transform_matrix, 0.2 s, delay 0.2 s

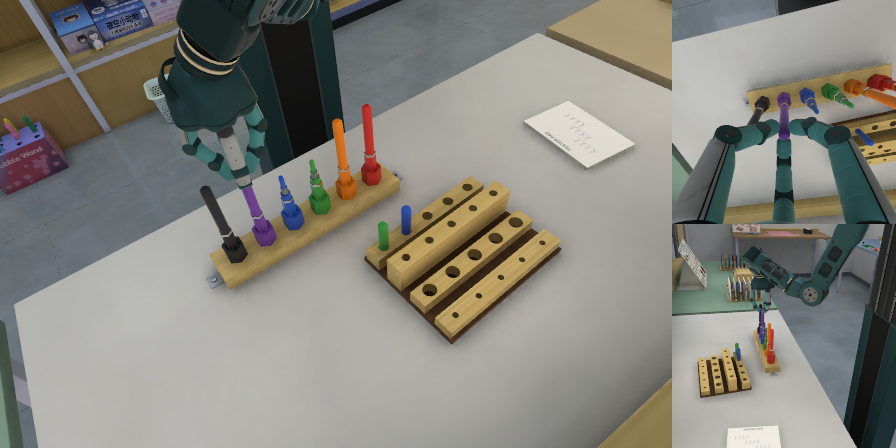R 315 -300 171, 0 0 -100, 70 72 0, 14, tips 0 -15 152, 13 8 152, -13 7 152. Camera 746 -411 546, -56 31 -77, 59 80 -11
matrix: -0.716 0.698 0.000 0.315 0.698 0.716 -0.003 -0.300 -0.002 -0.002 -1.000 0.171; gripper: 0.014; thumb: 0.000 -0.015 0.152; index: 0.013 0.008 0.152; middle: -0.013 0.007 0.152

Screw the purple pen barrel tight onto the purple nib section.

matrix: -0.999 -0.052 -0.002 0.315 -0.052 0.999 0.000 -0.300 0.002 0.000 -1.000 0.170; gripper: 0.020; thumb: 0.000 -0.018 0.152; index: 0.016 0.009 0.152; middle: -0.015 0.008 0.152
